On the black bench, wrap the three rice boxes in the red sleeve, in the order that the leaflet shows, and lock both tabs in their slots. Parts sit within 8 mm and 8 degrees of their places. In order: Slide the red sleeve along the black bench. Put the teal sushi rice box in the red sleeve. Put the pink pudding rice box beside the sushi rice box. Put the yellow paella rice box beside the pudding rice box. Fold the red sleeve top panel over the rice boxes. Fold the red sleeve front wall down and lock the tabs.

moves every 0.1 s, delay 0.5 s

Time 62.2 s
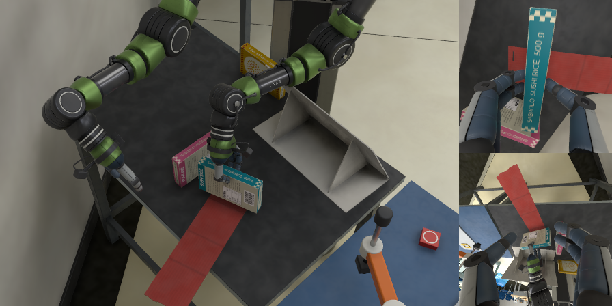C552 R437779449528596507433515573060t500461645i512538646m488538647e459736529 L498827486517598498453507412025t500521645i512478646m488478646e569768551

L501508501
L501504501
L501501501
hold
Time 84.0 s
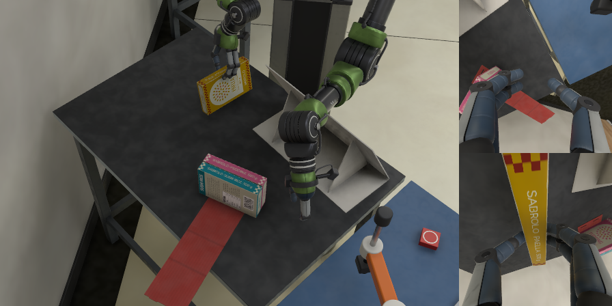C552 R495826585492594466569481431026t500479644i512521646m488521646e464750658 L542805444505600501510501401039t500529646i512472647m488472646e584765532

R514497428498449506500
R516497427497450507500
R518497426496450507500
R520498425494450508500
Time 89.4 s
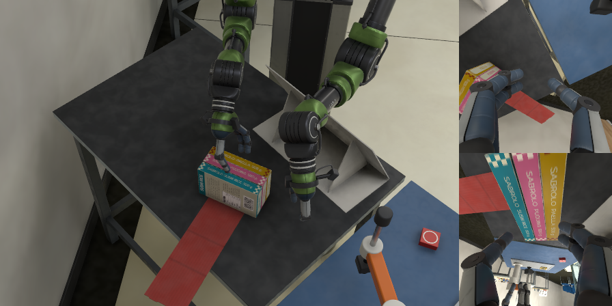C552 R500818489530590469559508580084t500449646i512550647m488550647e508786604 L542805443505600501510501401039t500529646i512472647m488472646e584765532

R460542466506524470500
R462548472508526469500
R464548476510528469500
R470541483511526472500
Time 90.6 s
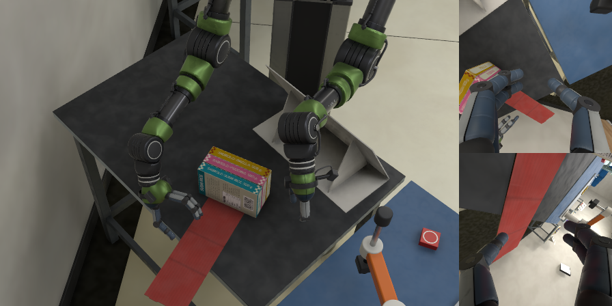C552 R466845456565550443570431519090t500446646i512553646m488553647e485777562 L542805443505600501510501401039t500529646i512472647m488472646e584765532

R502522500500500501500
R502530500
R503532500
R511522495
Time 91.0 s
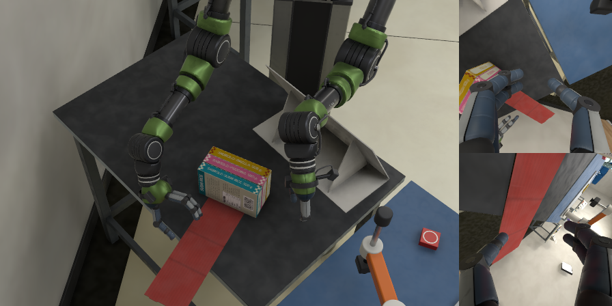C552 R466845456565550443570431519090t500446646i512553646m488553647e485777562 L542805443505600501510501401039t500529646i512472647m488472646e584765532

R520510490
R521488488500499500500
R515470490499497499500
R507452495499495498500
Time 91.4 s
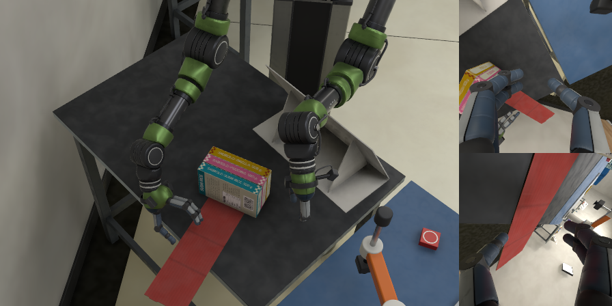C552 R466853456565550443570432519090t500446646i512553646m488553647e482774557 L542805443505600501510501401039t500529646i512472647m488472646e584765532

R505442499499493497500
R505437505499493497500
R507436510500493497500t500501500
R511438516500494498500
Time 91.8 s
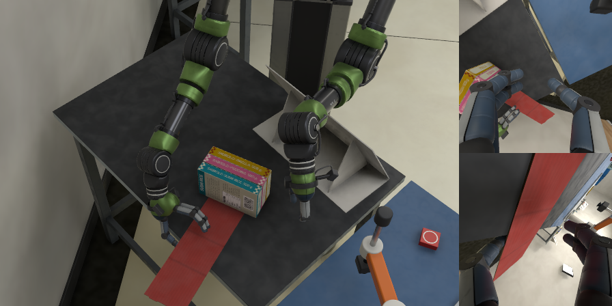C552 R472852452565550443570431520091t500446646i512553646m488553647e484774556 L542805443505600501510501401039t500529646i512472647m488472646e584765532

R514439520500494498500
R519442525500495498500
R522445529501496498500
R525449534501496498500
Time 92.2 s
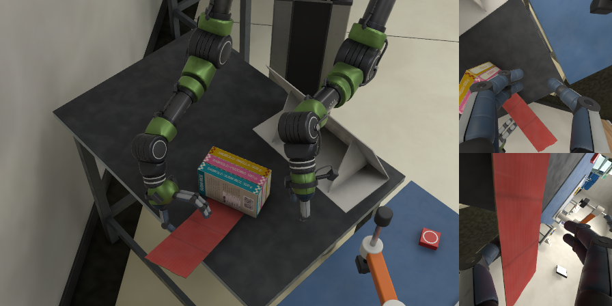C552 R473834452570548447567430525091t500445646i512553646m488553647e486776560 L542805443505600501510501401039t500529646i512472647m488472646e584765532

R527454538501497498500
R529458542502498498500t500501500
R530462544502499498500 L501500501
R532466547503499498500
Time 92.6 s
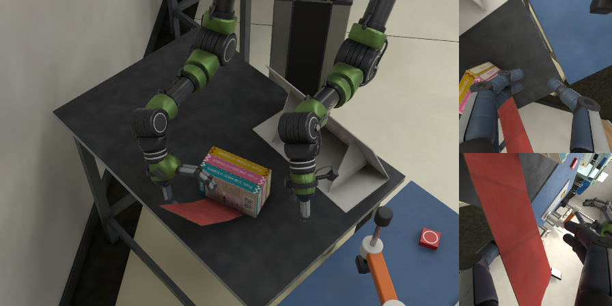C552 R478814459574547451564429528090t500446645i512553646m488553647e490780566 L542805443505600501510501401039t500529646i512472647m488472646e584765532

R533470549503500498500
R536475551506502497500
R538482551508505496500
R540495550510509496500
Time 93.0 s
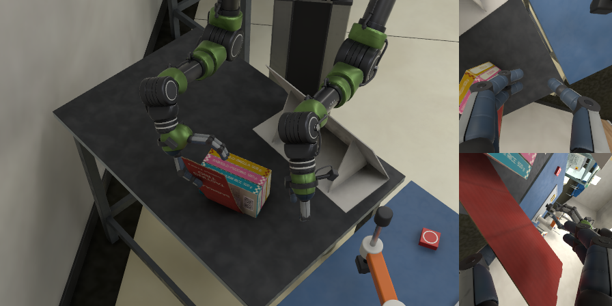C552 R487798472575547454563427528090t500446645i512553646m488553647e495783575 L542805443505600501510501401039t500529646i512472647m488472646e584765532

R540509547511513497500
R537523541511516497500
R533532535511518497500
R527538530509520497500
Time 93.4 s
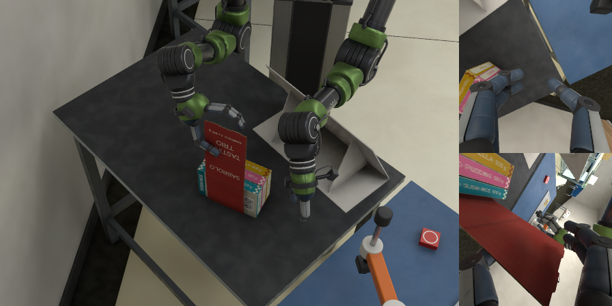C552 R500786491575548454561424521090t500446645i512553646m488553647e503786589 L542805443505600501510501401039t500529646i512472647m488472646e584765532

R522541526508521496500
R518544522506521495500
R515546519505521494500t500499500
R510549516504521493500
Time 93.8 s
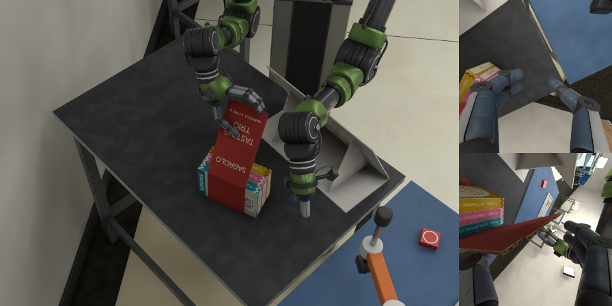C552 R512792505568551448560420500090t500446645i512553646m488553646e511786608 L542805443505600501510501401039t500529646i512472647m488472646e584765532

R505549513504521492500
R500544508503521491500
R496537502502521491500
R492532496501521491500
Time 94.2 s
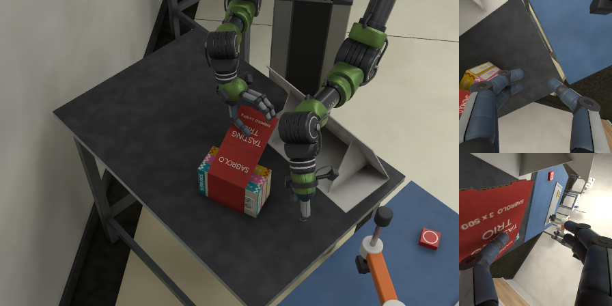C552 R519806512556553436553418479090t500447645i512553646m488553646e512782627 L542805443505600501510501401039t500529646i512472647m488472646e584765532

R489530492500521491500t500498500
R486526487500521491500t500497500
R484521483499520492500
R485510481499514495500t500497500
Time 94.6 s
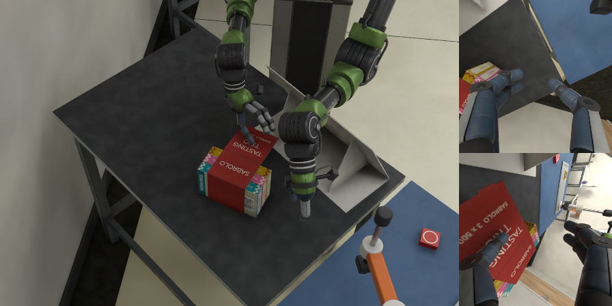C552 R519821515544550426537414465089t500447646i512553646m488553646e511778636 L542805443505600501510501401039t500529646i512472647m488472646e584765532

R488500482
R491492485t500498499
R494489488
R496491492
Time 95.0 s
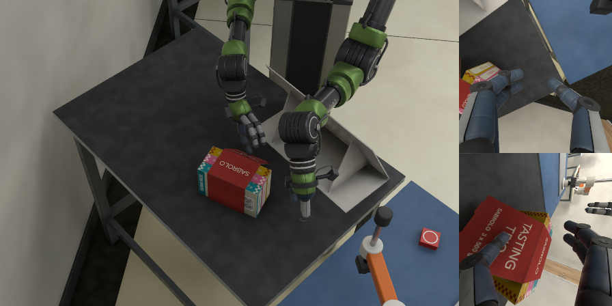C552 R514830510529546416518411457089t500447646i512553646m488553646e511779635 L542805443505600501510501401039t500529646i512472647m488472646e584765532

R497494494
R498497495t500502501
R498499495t500503501
R499508497500500500500t500504501
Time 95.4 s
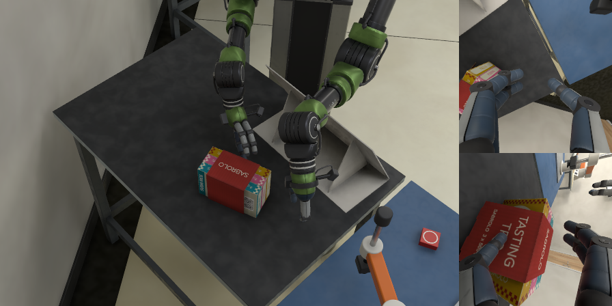C552 R510829505525545414514411457093t500443645i512553646m488553646e512781630 L542805443505600501510501401039t500529646i512472647m488472646e584765532

R499517498t500504501
R499525498t500504501
R499527497
R499529498t500501500
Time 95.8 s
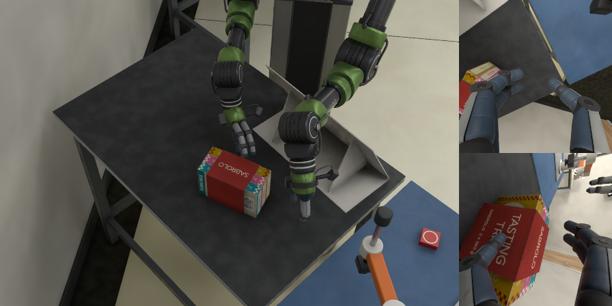C552 R509828503525545415514411457094t500443645i512553646m488553646e512781628 L542805443505600501510501401039t500529646i512472647m488472646e584765532

R500529499
R500521499t500499500
R500512499
Rt500499500
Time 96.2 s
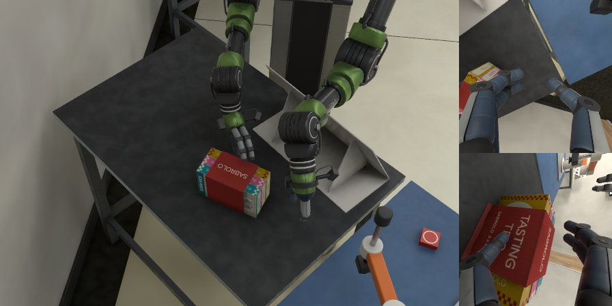C552 R509834502525546415513411457089t500448646i512553646m488553646e512782626 L542805443505600501510501401039t500529646i512472647m488472646e584765532

Rt500498500i500497501m500497501
Ri500495501m500495501
R500502499t500493499i500499501m500499501
R501498503t500489499i500503501m500503501
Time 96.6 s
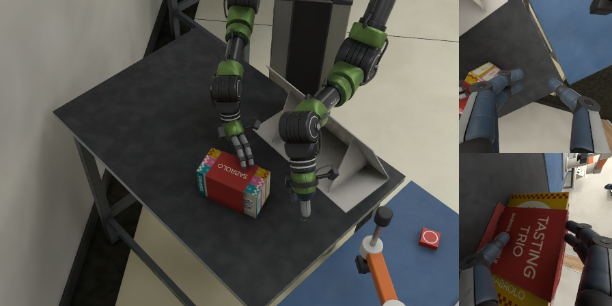C552 R509841502525545415513411457091t500447646i512556646m488556646e512782625 L542805444505600501510501401039t500529646i512472647m488472646e584765532

R502491508t500489499m500503501
R507473514t500495500i500502501m500503501
R511457517t500501500i500501500m500501500
R512448518
R510451516
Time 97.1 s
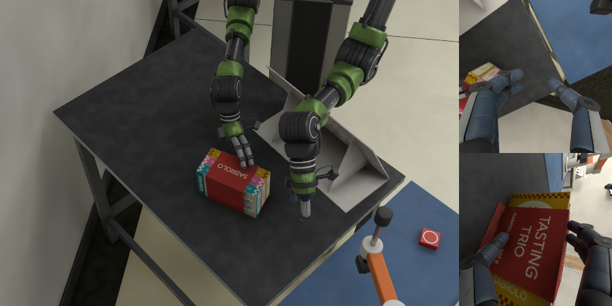C552 R508841502525545414513411457098t500443645i512558646m488558646e512782625 L542805443505600501510501401039t500529646i512472647m488472646e584765532

R507467511
hold
hold
R501500500
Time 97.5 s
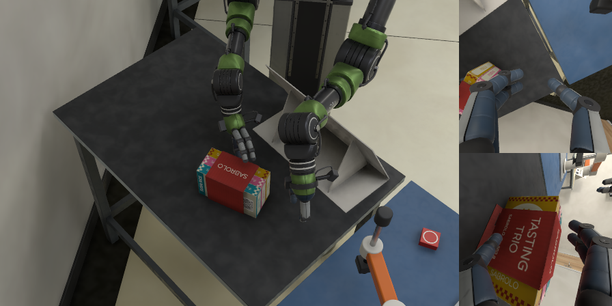C552 R510834505525545415514411457108t500436645i512560647m488561647e512781630 L542805443505600501510501401039t500529646i512472647m488472646e584765532

hold
R501497500
R503480495
R505460488
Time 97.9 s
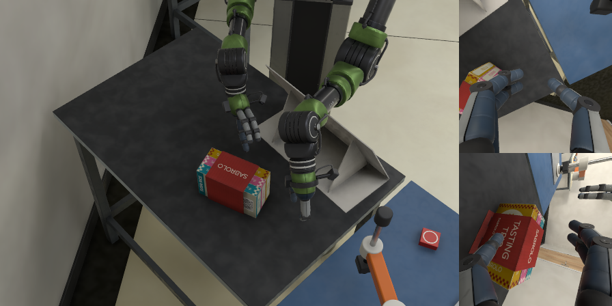C552 R513821509525546415514411456105t500438645i512560647m488560647e511779635 L542805444505600501510501401039t500529646i512472647m488472646e584765532

R506445483
R506444482
R505460488
R503480494
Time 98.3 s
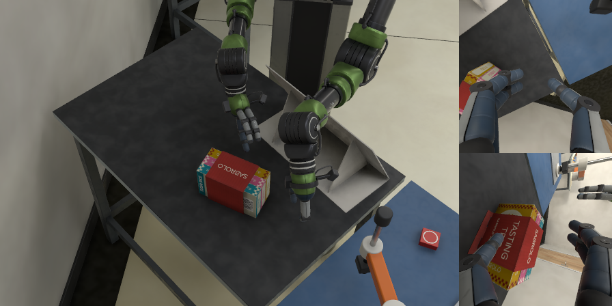C552 R513820509525545415514411457105t500438645i512560647m488560647e511779635 L542805443505600501510501401039t500529646i512472647m488472646e584765532

hold
hold
hold
hold
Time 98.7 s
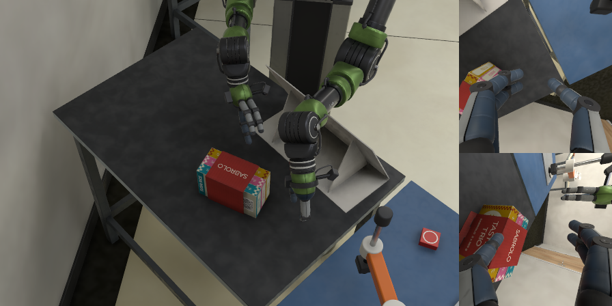C552 R514802503525545415514411457105t500438645i512560647m488560647e509782626 L542805443505600501510501401039t500529646i512472647m488472646e584765532

hold
hold
R501500501
hold
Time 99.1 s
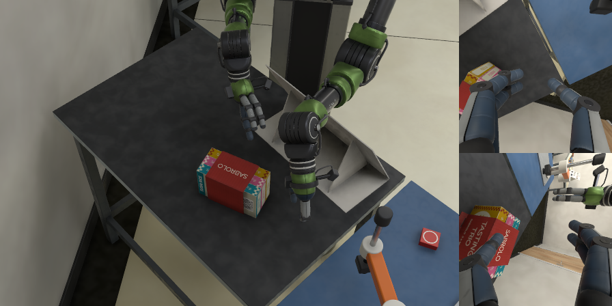C552 R515799502525545415514411457105t500438645i512560647m488560647e509782625 L542805443505600501510501401039t500529646i512472647m488472646e584765532

hold
hold
hold
hold
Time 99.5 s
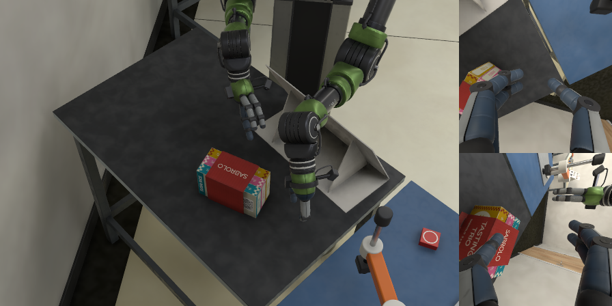C552 R515799502525545415514411457105t500438645i512560647m488560647e509782625 L542805443505600501510501401039t500529646i512472647m488472646e584765532

hold
hold
hold
hold
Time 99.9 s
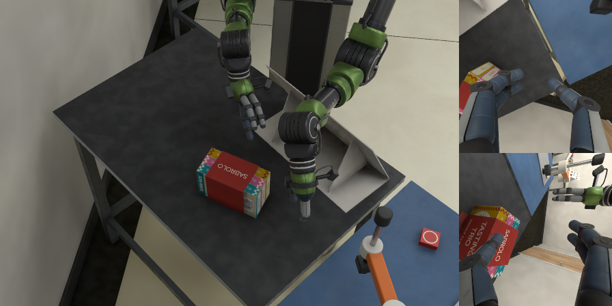C552 R515799502525545415514411457105t500438645i512560647m488560647e509782625 L542805443505600501510501401039t500529646i512472647m488472646e584765532

done
